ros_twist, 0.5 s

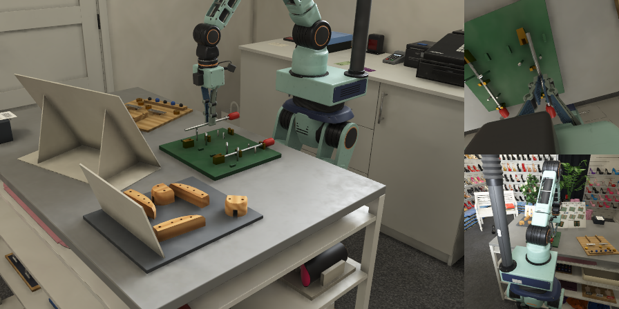R 478 -39 84, -4 0 -100, -6 -100 0, 7. Base. Camera 1454 1177 638, -61 -69 -40, -75 66 1

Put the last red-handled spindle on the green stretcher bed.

twist: {linear: {x: -0.007, y: 0.026, z: -0.030}, angular: {x: 0.00, y: -0.01, z: 0.02}}
gripper: {position: 0.000}
cmd_vel: {linear: {x: 0.000, y: 0.000}, angular: {z: 0.000}}
